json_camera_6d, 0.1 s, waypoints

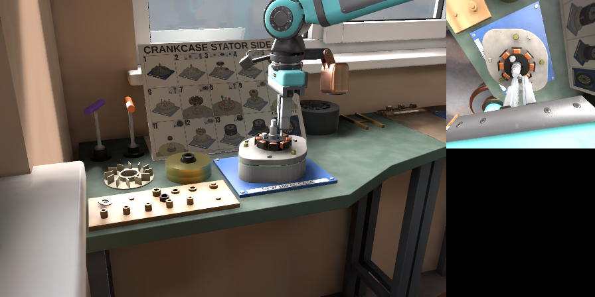R 134 -58 912, 1 93 36, -17 -36 92, 9. Base. Camera 396, -1 -93 -36
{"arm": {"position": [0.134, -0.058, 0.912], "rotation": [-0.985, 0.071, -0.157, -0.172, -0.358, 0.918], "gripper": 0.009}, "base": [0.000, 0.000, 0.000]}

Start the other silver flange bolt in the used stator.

{"arm": {"position": [0.135, -0.043, 0.918], "rotation": [-0.983, 0.075, -0.168, -0.184, -0.357, 0.916], "gripper": 0.000}, "base": [0.001, 0.000, 0.000]}
